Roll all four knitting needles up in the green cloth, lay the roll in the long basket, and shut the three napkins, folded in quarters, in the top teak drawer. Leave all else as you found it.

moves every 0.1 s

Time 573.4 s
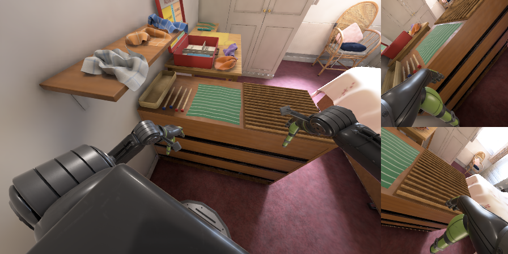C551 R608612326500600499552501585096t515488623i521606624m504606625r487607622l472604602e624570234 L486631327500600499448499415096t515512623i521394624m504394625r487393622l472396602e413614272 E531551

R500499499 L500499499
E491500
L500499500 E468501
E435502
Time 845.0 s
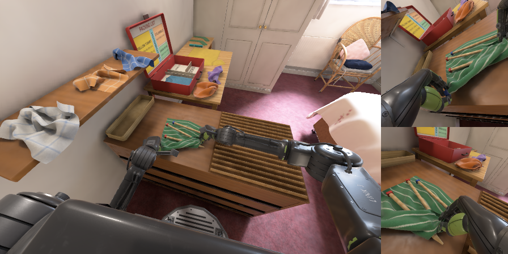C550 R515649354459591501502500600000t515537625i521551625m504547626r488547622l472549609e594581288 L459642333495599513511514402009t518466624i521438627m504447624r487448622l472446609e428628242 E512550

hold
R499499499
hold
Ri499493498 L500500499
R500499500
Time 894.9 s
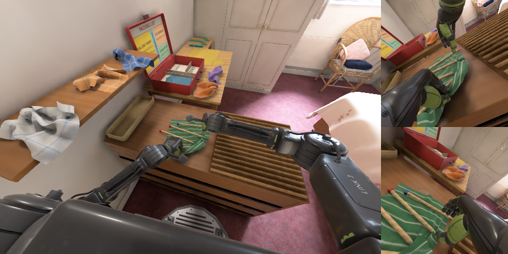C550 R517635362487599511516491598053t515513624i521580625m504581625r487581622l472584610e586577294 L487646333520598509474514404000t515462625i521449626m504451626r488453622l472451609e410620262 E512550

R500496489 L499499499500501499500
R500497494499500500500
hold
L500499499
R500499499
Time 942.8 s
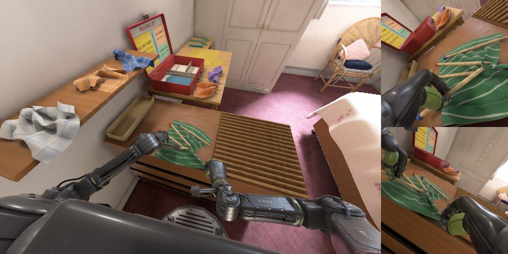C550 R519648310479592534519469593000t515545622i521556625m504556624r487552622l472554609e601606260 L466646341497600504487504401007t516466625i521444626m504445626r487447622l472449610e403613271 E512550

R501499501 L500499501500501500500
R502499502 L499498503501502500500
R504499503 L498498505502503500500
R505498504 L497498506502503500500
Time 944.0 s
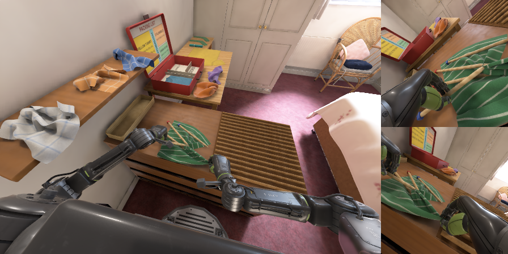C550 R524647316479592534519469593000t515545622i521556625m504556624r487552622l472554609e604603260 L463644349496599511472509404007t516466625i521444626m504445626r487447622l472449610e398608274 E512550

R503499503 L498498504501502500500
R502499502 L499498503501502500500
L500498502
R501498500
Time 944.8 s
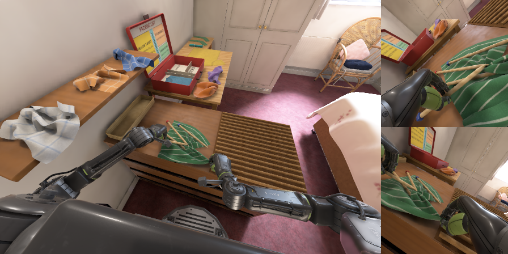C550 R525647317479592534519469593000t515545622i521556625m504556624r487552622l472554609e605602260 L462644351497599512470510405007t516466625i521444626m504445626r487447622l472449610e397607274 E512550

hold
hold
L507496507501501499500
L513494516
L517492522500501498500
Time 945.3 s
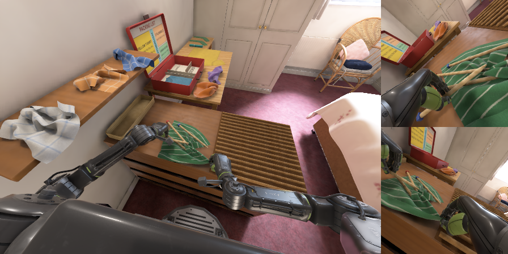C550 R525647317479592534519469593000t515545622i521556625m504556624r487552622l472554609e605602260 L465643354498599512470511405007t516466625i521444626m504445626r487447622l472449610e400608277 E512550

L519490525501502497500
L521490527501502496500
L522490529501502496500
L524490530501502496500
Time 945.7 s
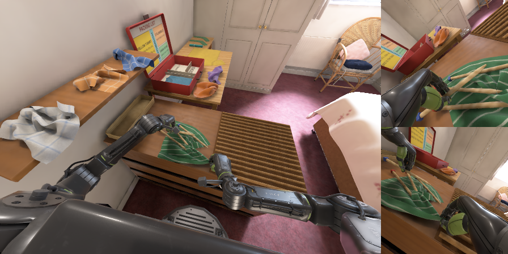C550 R525647317479592534519469593000t515545622i521556625m504556624r487552622l472554609e605602260 L474639366503599513468513406007t516466625i521444626m504445626r487447622l472449610e409609287 E512550

L524491531502502496500
L524493529502502496500
L524495528502502497500
L526498527502502498500
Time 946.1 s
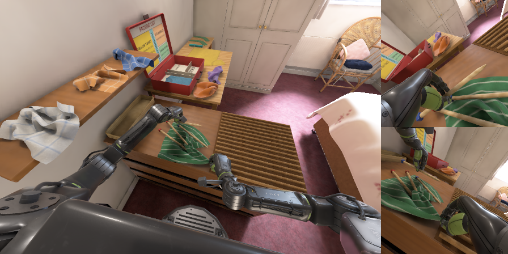C550 R525647317479592534519469593000t515545622i521556625m504556624r487552622l472554609e605602260 L483637378508599514466516407007t516466625i521444626m504445626r487447622l472449610e420608296 E512550

L527500527503502498500
L530504528503502497500
L532506529503502497500
L532508529504503498500
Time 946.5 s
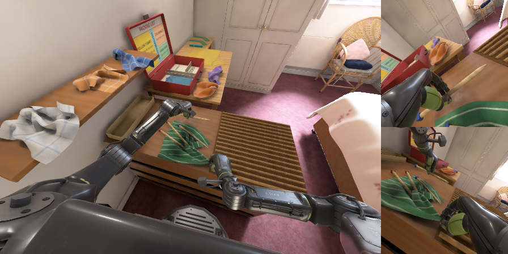C550 R525647317479592534519469593000t515545622i521556625m504556624r487552622l472554609e605602260 L498639392513598517463521409007t516466625i521444626m504445626r487447622l472449610e434606304 E512550

L531510528504503498500
L529511525504502498500
L525510522504502498500
L519510518
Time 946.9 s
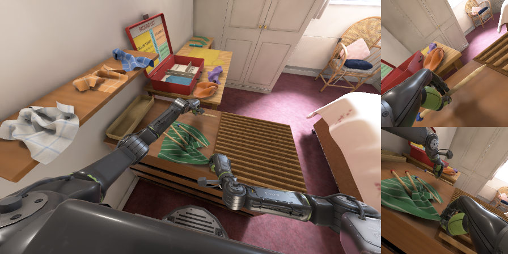C550 R525647317479592534519469593000t515545622i521556625m504556624r487552622l472554609e605602259 L510643403516597520460525412007t516466625i521444626m504445626r487447622l472449610e449600311 E512550

L514510514
L508509509
L504509506501500499500
L502509504
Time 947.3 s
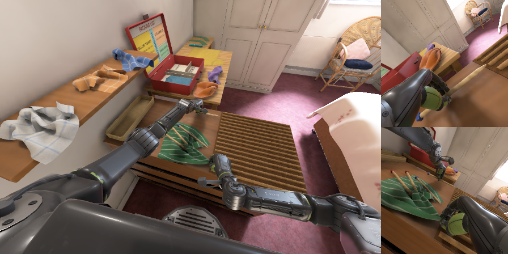C550 R525647317479592534519469593000t515545622i521556625m504556624r487552622l472554609e605602259 L515648409517596522459527413007t516466625i521444626m504445626r487447622l472449610e458595314 E512550

L502508503
L502506502
L500505501
hold
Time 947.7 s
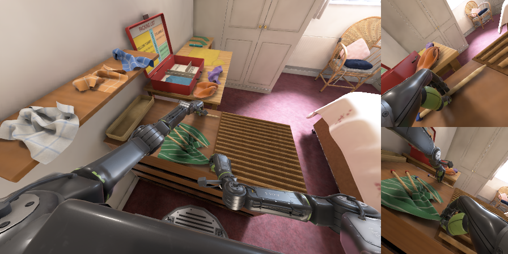C550 R525647317479592534519469593000t515545622i521556625m504556624r487552622l472554609e605602259 L516652410517596522459527413007t516466625i521444626m504445626r487447622l472449610e463592315 E512550

hold
hold
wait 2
L498500498
hold
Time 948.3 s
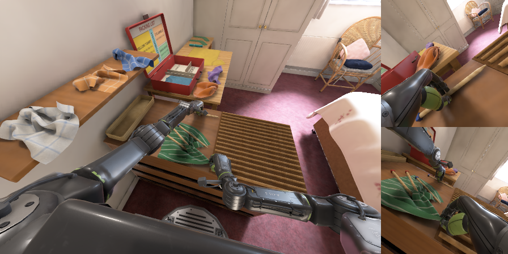C550 R525647317479592534519469593000t515545622i521556625m504556624r487552622l472554609e605602259 L516652410517596522459528413006t516466625i521443626m504445626r487447622l472449610e463592315 E512550

hold
hold
Lt499489497i500507498r500501500
Lt500496499i500502499m500501499
Lt500501500i500499500m500499500r500499500l500499500
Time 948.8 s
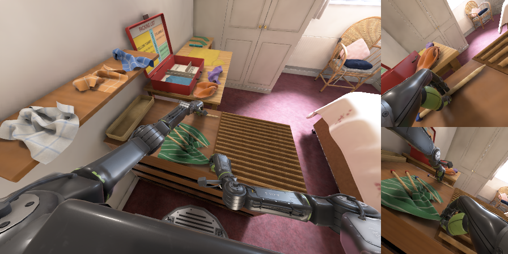C550 R525647317479592534519469593000t515545622i521556625m504556624r487552622l472554609e605602260 L516652410517596522459528413008t516466625i521442626m504444626r487447622l472449610e462592315 E512550

Lt500504500i500497500m500497500r500497500l500496500
Lt500506500i500496500m500495500r500496500l500495500
Lt499514500i500487499m500490500r501487500l499483500
Lt498515499i500490499m500489499r501490499l500487500
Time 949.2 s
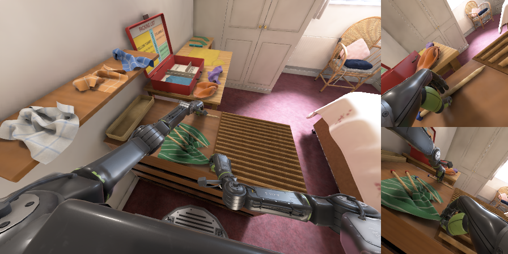C550 R525647317479592534519469593000t515545622i521556625m504556624r487552622l472554609e605602260 L516652410517596522460528413021t516471624i521433626m504436626r487438622l471437610e462592315 E512550

Lt498514499r501491499
Lt498511500i500499500r500494500l501494500
Lt498509501i500501500
hold
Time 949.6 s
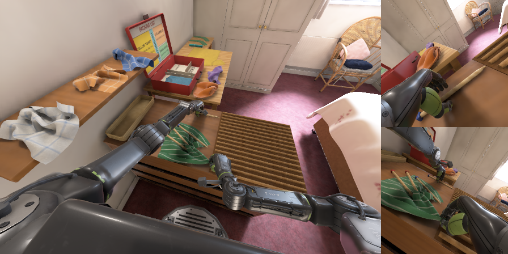C550 R525647317479592534519469593000t515545622i521556625m504556624r487552622l472554609e605602260 L516651411518596522460528413033t515478623i521431625m504430625r488430622l472429610e463592315 E512550

L499501498
hold
Lt498506501
Lt498505502
hold
hold
Lt499504501
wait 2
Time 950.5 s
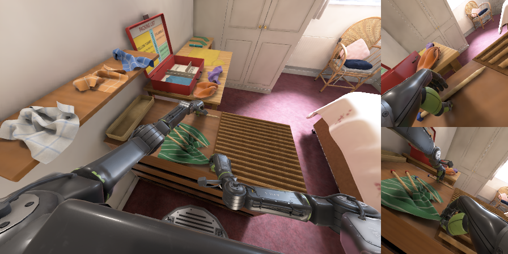C550 R525647317479592534519469593000t515545622i521556625m504556624r487552622l472554609e605602260 L516651411518596522460528413032t515478625i521431625m504430625r488430622l472429610e463592315 E512550

L498498498
L498494497t499504500
L499488497t499503500
L500484497t500497500
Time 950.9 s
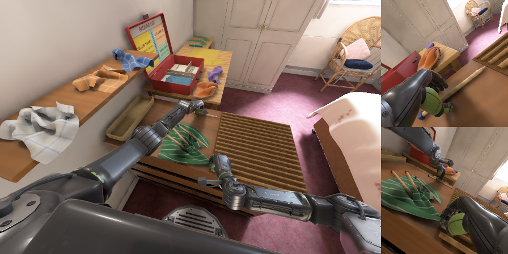C550 R525647317479592534519469593000t515545622i521556625m504556624r487552622l472554609e605602259 L516649410517596522460527413036t514482625i521431625m504430625r488430622l472429610e460594314 E512550

L499485496t501495499
L498488495t501495499
L497490493500501501500
L495493488499502502500
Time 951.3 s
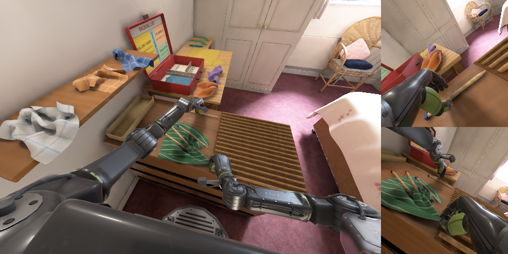C550 R525647317479592534519469593000t515545622i521556625m504556624r487552622l472554609e605602259 L515644408517596522459527413030t515476624i521431625m504430625r488430622l472429610e455596313 E512550

L494494481498504502500t501496499i500503499m500501500e478509495
L491494475498505503500t500501500i499500500m500499500
L488496469497507504500t500497500i500502500m500501500
L487496466496508505500t500502501i500498501m500499501r500501500
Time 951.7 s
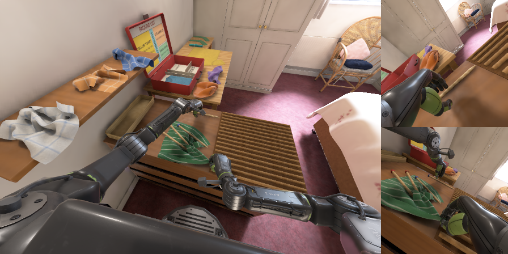C550 R525647317479592534519469593000t515545622i521556625m504556624r487552622l472554609e605602259 L511642397514597518452522415029t515475624i521432625m504430625r488430622l472429610e444601310 E512550

L487496464496508506500t500497500i500501500m500501500
L487496462496509506500t500501500i500499500
L486497461495509506500
L486497463495509505500
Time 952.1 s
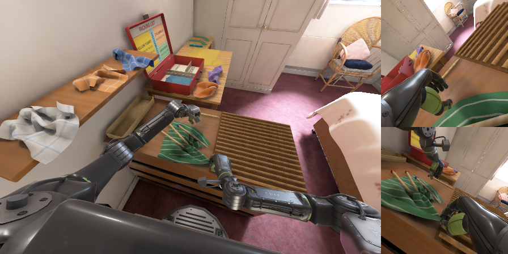C550 R525647317479592534519469593000t515545622i521556625m504556624r487552622l472554609e605602260 L505641381507599511440513421028t515475624i521431625m504431625r488431622l472429610e432604305 E512550

L488497466496508505500
L489497470497507505500
L491498476497506504500
L494498482497504503500
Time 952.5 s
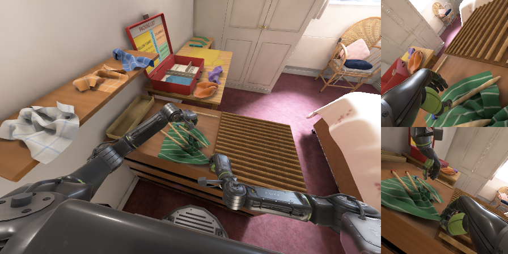C550 R525647317479592534519469593000t515545622i521556625m504556624r487552622l472554609e605602260 L500640369501600507432505427029t515475624i521431625m504431625r488431622l472429610e424605302 E512550

L497499489
hold
L500499499500501500500
hold
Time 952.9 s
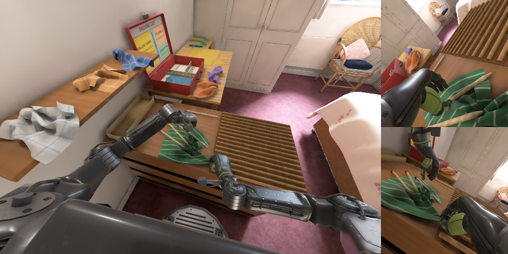C550 R525647317479592534519469593000t515545622i521556625m504556624r487552622l472554609e605602260 L499640366500600505430503429029t515475624i521431625m504431625r488431622l472429610e422605301 E512550

hold
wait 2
L500498500
L501498500
hold
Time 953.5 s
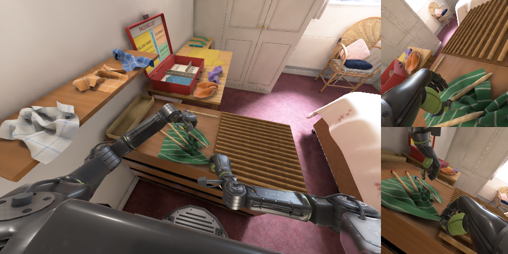C550 R525647317479592534519469593000t515545622i521556625m504556624r487552622l472554609e605602260 L499640366500600505430503429029t515475624i521431625m504431625r488431622l472429610e423605302 E512550

hold
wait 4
L500504500t500498500i500501500l500501500
L500509499t500494499i500504499m500501500
L499514499t500499500i500501500m499500500
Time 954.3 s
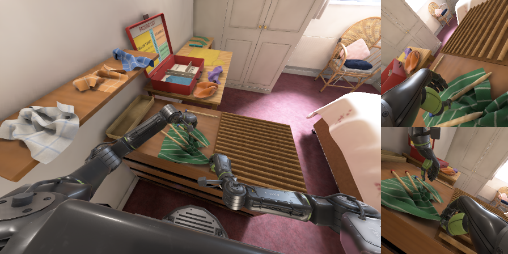C550 R525647317479592534519469593000t515545622i521556625m504556624r487552622l472554609e605602260 L499642366500600505430503429026t515473624i521433625m504431625r488431622l472429610e423605301 E512550

L499515500t500495499i500503499m500502500r500501500
L500516500t500502501i500499501m500501501
L500516499i500499500m500499500
L500513499m499500500
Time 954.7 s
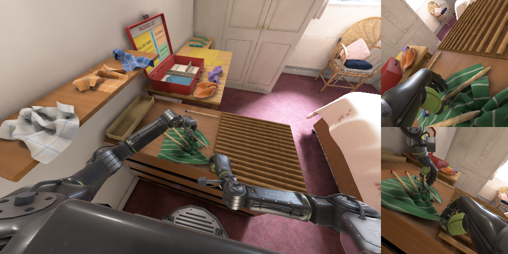C550 R525647317479592534519469593000t515545622i521556625m504556624r487552622l472554609e605602260 L499650366500600505430503429025t515473624i521433625m504432625r488432622l472429610e424607299 E512550

L500509499m500501500
Lm500501500
hold
L500499499
hold
